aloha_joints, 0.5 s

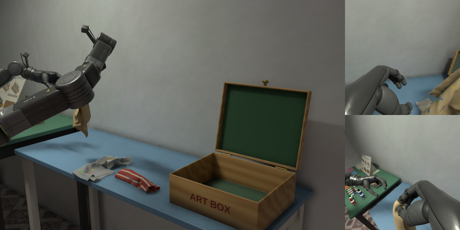R joints 129 38 -92 68 141 -66 23, 566 -91 420, -33 67 -67, 90 45 0, 0, tips 16 45 122, 23 56 125, 6 53 123, -10 43 56, -22 42 51. L joints 88 48 -48 97 90 -57 56, 590 125 324, 2 -81 -59, -99 7 -13, 39, tips 15 -20 124, 24 -74 125, 6 -74 125, -11 -40 66, -21 -40 60. Torso joints 175. Base. Camera -372 -1360 615, 75 62 -25, 64 -77 -1
[1.535, 0.846, -0.834, 1.692, 1.567, -0.998, 0.972, 0.41, 0.015, -0.020, 0.124, 0.024, -0.074, 0.125, 0.006, -0.074, 0.125, -0.011, -0.040, 0.066, -0.021, -0.040, 0.060, 2.257, 0.667, -1.608, 1.189, 2.462, -1.154, 0.400, 0.00, 0.016, 0.045, 0.122, 0.023, 0.056, 0.125, 0.006, 0.053, 0.123, -0.010, 0.043, 0.056, -0.022, 0.042, 0.051, 0.175, 0.000, 0.000, 0.000]

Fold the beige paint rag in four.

[1.378, 0.849, -0.825, 1.818, 1.480, -0.785, 1.185, 0.39, 0.015, -0.021, 0.124, 0.024, -0.073, 0.125, 0.006, -0.073, 0.125, -0.010, -0.040, 0.066, -0.021, -0.040, 0.060, 2.183, 0.587, -1.480, 1.011, 2.493, -1.368, 0.239, 0.00, 0.017, 0.057, 0.116, 0.021, 0.047, 0.121, 0.005, 0.048, 0.120, -0.011, 0.044, 0.056, -0.021, 0.041, 0.051, 0.174, 0.000, 0.000, 0.000]
